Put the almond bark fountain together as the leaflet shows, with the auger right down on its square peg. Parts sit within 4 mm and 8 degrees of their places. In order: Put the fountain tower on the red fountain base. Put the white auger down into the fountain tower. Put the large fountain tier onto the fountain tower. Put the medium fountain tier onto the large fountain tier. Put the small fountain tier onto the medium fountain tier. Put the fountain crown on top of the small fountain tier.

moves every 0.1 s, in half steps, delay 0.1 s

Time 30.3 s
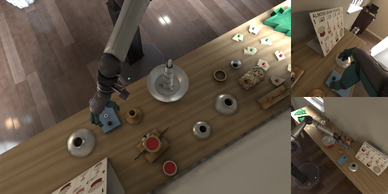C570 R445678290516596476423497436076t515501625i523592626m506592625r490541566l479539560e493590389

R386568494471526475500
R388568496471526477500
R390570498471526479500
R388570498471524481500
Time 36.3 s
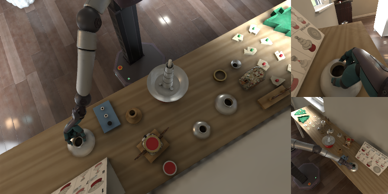C570 R396726269522567429405500470032t515513624i515578625m506544571r490540563l479539557e431639383

R500462504m500500497r500500497
R500448504m500500497r500500497l500500498
R500446504m500500497r500500497l500501498
R500462504
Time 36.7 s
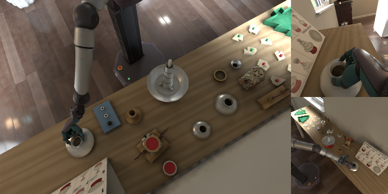C570 R396719269522567429405500470032t515513624i516578625m506544567r491540559l479540554e430632382

Rm500500497r499501498l500501498
R500492502
hold
Rm500501498r500501499l500501499
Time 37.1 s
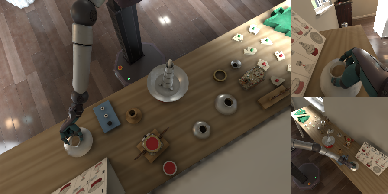C570 R396717269522567429405500470032t515513624i516578625m506544564r490541557l478541552e430630382

R500496504
hold
Rr500501499l500500499
R500496504
R506486508
R515470511
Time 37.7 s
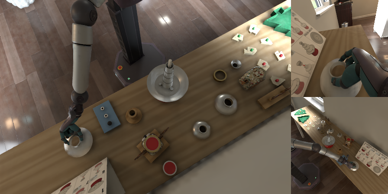C570 R396717269522567429405500470033t515513624i516578625m506545562r490542556l478542551e430630382

R529444521500502500500
R544422530500504500500
R558402539500504500500
R568392547500506500500
